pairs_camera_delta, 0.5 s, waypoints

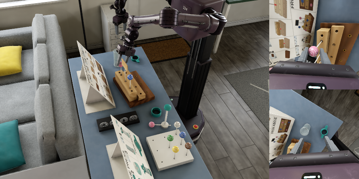R -94 -412 1779, -2 70 72, 64 -54 54, 70. L -86 -164 1642, -33 84 42, 85 8 51, 38. Base. Camera 1257, 2 -70 -71

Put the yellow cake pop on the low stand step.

R: position x=+0 y=+0 z=+0 rotation rx=+0.0 ry=-0.1 rz=+0.1 | L: position x=+0 y=+1 z=+0 grip=+8 | base forward=+0 left=+0 turn_left=+0.0
